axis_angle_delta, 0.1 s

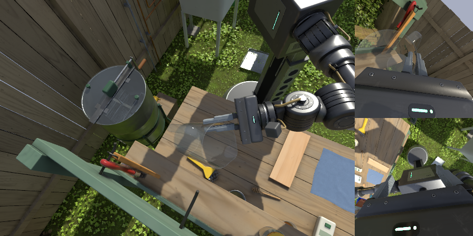R 317 12 740, 0 0 -100, 0 -100 0, 110. L 590 513 610, 97 -21 -13, -13 -88 46, 9. Camera 645 682 1082, 3 -41 -91, -95 26 -15

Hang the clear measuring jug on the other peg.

right position: 0.0 0.0 0.0
left position: 0.0 5.2 3.2; rotation: -0.39 -0.55 0.73 6.8; gripper: 0.6
